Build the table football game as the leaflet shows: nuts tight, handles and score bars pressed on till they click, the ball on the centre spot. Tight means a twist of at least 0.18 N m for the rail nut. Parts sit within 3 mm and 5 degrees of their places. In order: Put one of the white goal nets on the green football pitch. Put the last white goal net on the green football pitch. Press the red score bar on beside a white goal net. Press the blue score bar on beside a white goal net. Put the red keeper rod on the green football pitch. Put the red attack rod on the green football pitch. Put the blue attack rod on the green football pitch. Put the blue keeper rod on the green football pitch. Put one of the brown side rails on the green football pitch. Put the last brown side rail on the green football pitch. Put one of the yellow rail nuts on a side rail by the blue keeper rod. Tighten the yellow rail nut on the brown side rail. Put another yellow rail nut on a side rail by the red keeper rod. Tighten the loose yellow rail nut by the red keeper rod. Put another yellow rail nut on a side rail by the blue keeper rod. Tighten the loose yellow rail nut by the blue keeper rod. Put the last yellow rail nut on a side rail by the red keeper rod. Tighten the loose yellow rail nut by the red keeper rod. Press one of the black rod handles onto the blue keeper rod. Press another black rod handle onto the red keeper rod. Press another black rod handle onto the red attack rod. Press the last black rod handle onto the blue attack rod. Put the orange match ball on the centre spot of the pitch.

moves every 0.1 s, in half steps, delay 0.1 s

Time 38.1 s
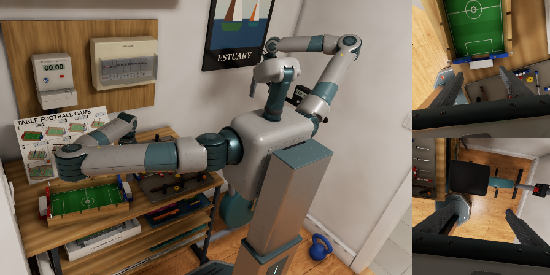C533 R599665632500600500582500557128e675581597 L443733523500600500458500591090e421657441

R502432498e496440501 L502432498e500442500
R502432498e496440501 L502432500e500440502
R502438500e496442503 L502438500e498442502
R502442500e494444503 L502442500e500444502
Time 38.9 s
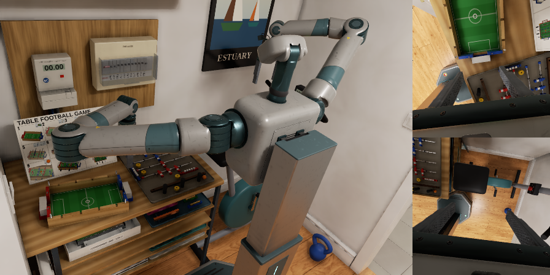C533 R599646632500600500582500557128e675563596 L444714523500600500458500591090e421639441

R502448498e497446505 L502448498e500446502
R502458498e495448507 L502456500e501450504
R502472498 L502472500
hold
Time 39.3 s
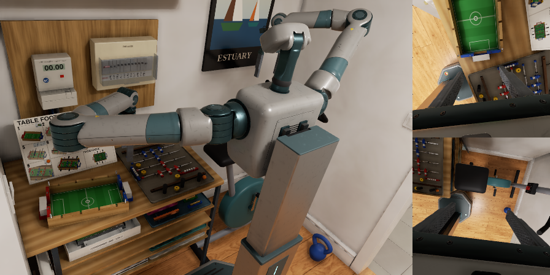C533 R599637632500600500582500557128e675554596 L444705523500600500458500591090e421630441

hold
hold
L509488503
L520486511
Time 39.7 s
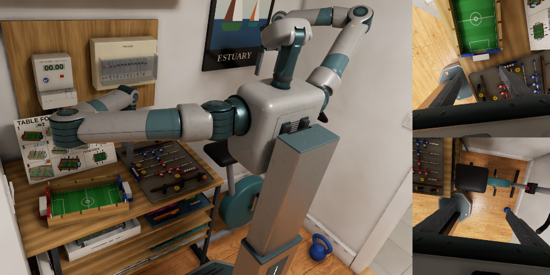C533 R599636632500600500582500557128e675552597 L444704523500600500458500591090e421628441

R502498498 L545494531502498500500
L571512552500496500500
L595536568500494500500
L611552580500492500460
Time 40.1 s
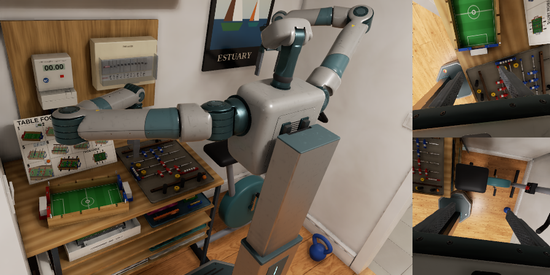C533 R599636632500600500582500557128e675552597 L451704529500600501457499590090e420629447

L618566585500492500460e507556649
L620572585500492500460e517560653
L618576583500492498468
L618578581502492498500
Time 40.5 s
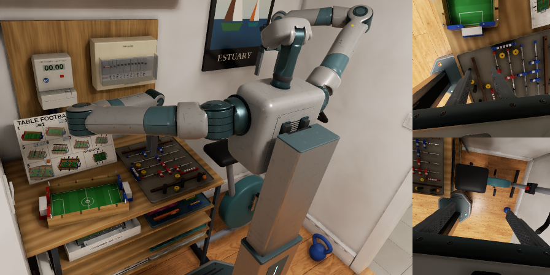C533 R599636632500600500582500557128e675552597 L470715543500600500453500588034e420637471

L615582579502492500500
L613584580502492500500
L611588580502492500500
L611590580502492500500
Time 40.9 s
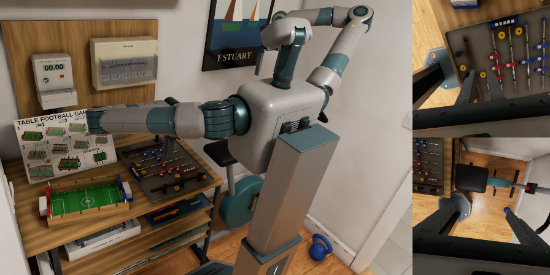C533 R599636632500600500582500557128e675551597 L488729556500600500449500586026e428650494

L609592578502494500500
L607594575502494500500e588572598
L598596570502494500500
L586592562502494500500
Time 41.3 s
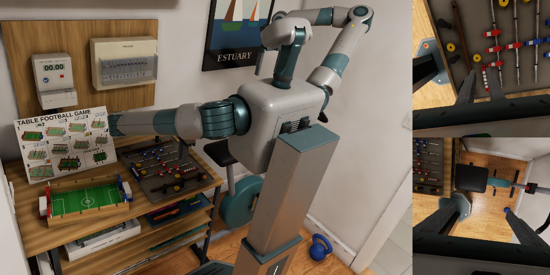C533 R599636632500600500582500557128e675551597 L506745570500600499446501584026e441663512

L563578543
L538558526
L518534511
hold
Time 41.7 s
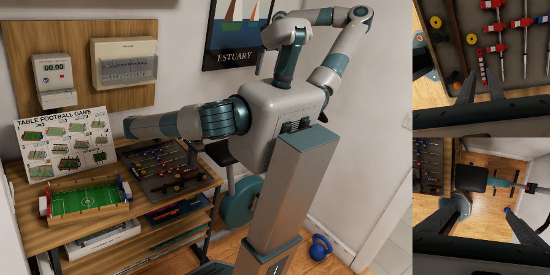C533 R600636632500600500582500557128e675552596 L516756577500600499444501583026e453672521

hold
L500500498502498500500
hold
hold
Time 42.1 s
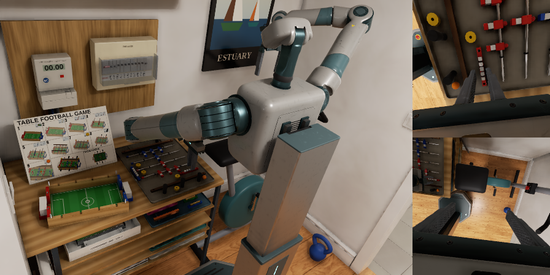C533 R599636632500600500582500557128e675551596 L517758577500600500444500583026e455673522

hold
L493510497
L489524496
L489536494
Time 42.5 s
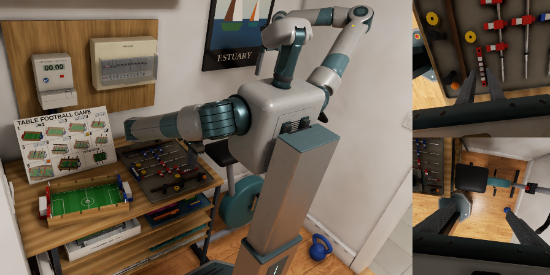C533 R599636632500600500582500557128e675552597 L516759578500600501443500582026e455674521

L493538495
L495528497
L500516498
hold
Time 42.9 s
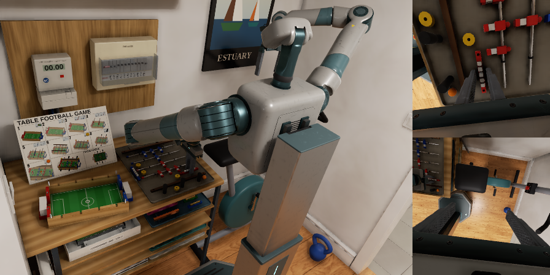C533 R599636632500600500582500557128e675552597 L515765577500600500443500582026e455676520

L500500498500500500474
hold
hold
hold
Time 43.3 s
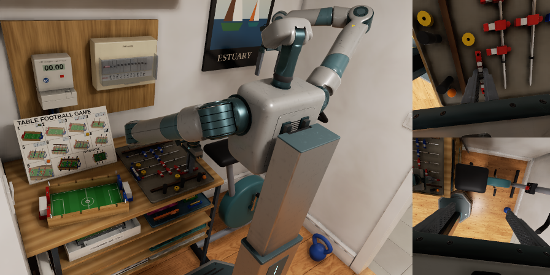C533 R599636632500600500582500557128e675552597 L515765577500600500443500582011e456677520

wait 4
L499498496
hold
L497498496
hold
hold
hold
L500482498
L500462498
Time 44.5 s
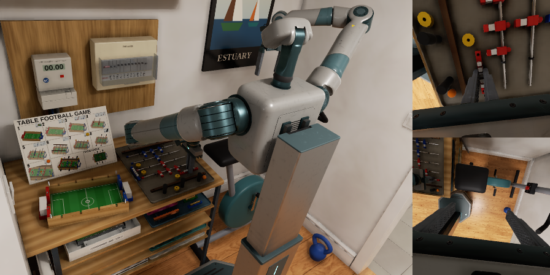C533 R599636632500600500582500557128e675552597 L515765577500600500443500582011e455676520

L500430498
L499410494e476454512
L490412489500498500500
L475426482500494500500
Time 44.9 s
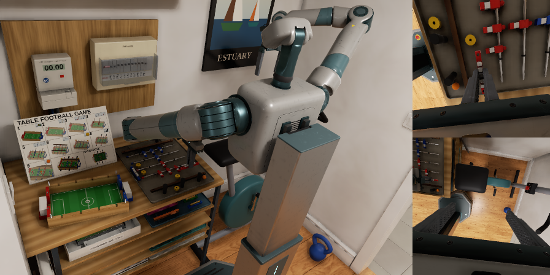C533 R599636632500600500582500557128e675552597 L515757577500600501443500582011e453672520

L442444462498484500500
L411456445498476500500
L380466427500468500500
L364472416500464500500
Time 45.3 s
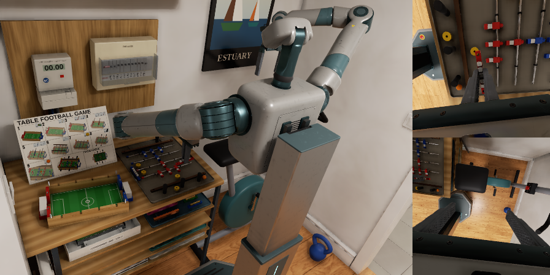C533 R599636632500600500582500557128e675552597 L505745571500600501436500577011e445666515

L354478409500460500500
L353482409500460500500e428456359
L353488409498460500500
L353490411500460500500
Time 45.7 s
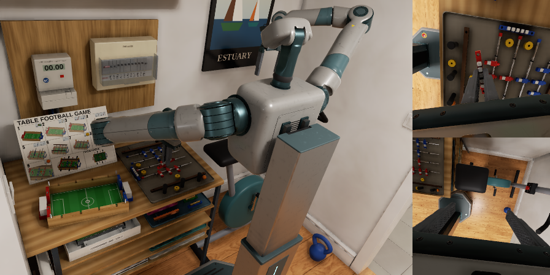C533 R599636632500600500582500557128e675552596 L481742557500600501420500561011e432661493

L353490409500460500500
L352492407500460500500
L352494407500460500500
L352496407498460500500e486452381
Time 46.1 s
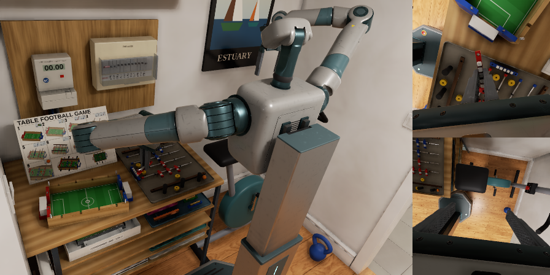C533 R599636632500600500582500557128e675552597 L457741543500600501409500541011e424653469

L353498409498460500500e491452392
L351498412500460502500
L351500412500460502500
L353500409500460502500
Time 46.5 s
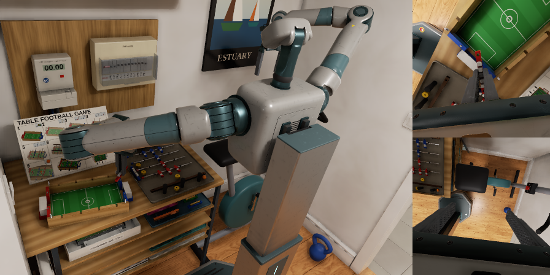C533 R599636632500600500582500557128e675552597 L433741528501600500402501519011e423646450

L353502409500460502500
L353504409500460502500
L353506409500460502500
L353506409500460502500e504486473
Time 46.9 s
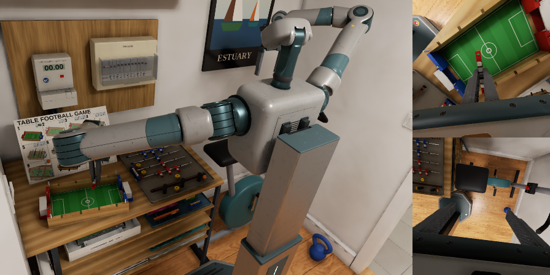C533 R599636632500600500582500557128e675552597 L412741515501600500400501499011e424641437

L353510409500458502500e502490486
L355514411500460502500e500496498
L361518414500462502500
L375522422498466502500
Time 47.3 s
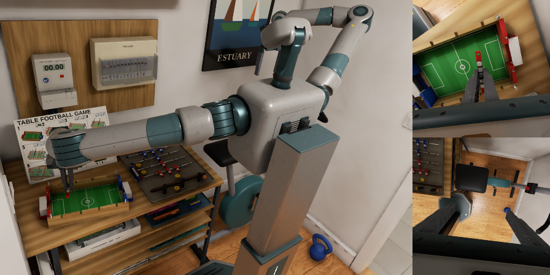C533 R599636632500600500582500557128e675552597 L384744499501600501404501474011e424639433

L406526440498474502500
L437526461498482502500
L469518481
hold
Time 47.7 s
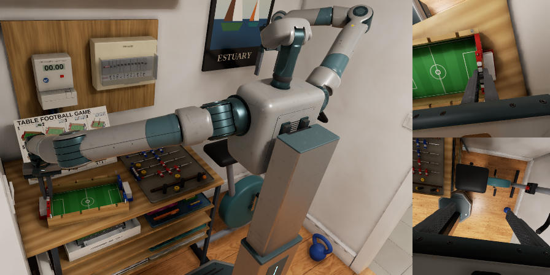C533 R599636632500600500582500557128e675552597 L370748490501600501408501461011e424642437

hold
hold
hold
hold
hold
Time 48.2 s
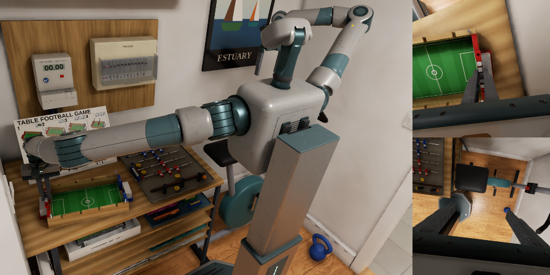C533 R599636632500600500582500557128e675552597 L368749489500600500409500459011e424643438

hold
L504496501
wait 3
L506500499502498500500
L506502497
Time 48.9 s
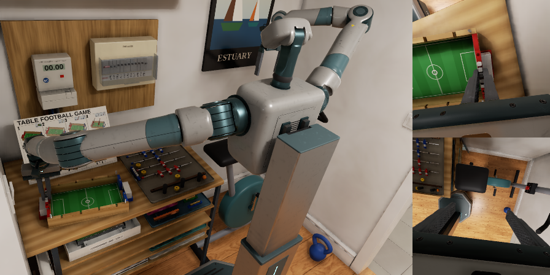C533 R599636632500600500582500557128e675552597 L368749489500600500409500459011e424643438

L506504497
L506506497
L504512499
L504516499
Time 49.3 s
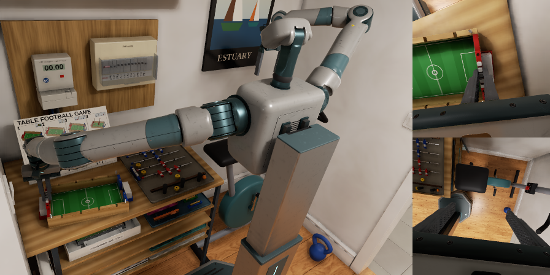C533 R599636632500600500582500557128e675552597 L368750489500600501409501458011e424643437

L502516500
L502516500
hold
hold
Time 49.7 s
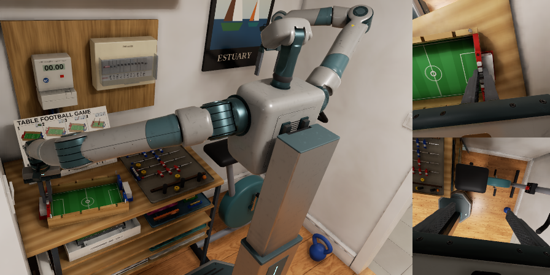C533 R599636632500600500582500557128e675552597 L369753489500600501409501458011e424645438

hold
hold
L502502500
L502496500
L504494499
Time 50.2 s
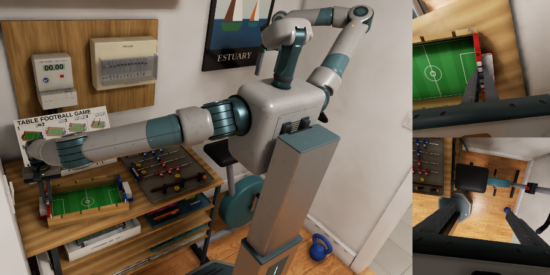C533 R599636632500600500582500557128e675552597 L369753489500600501409500458011e424645438

L504494499500500500500
hold
hold
hold
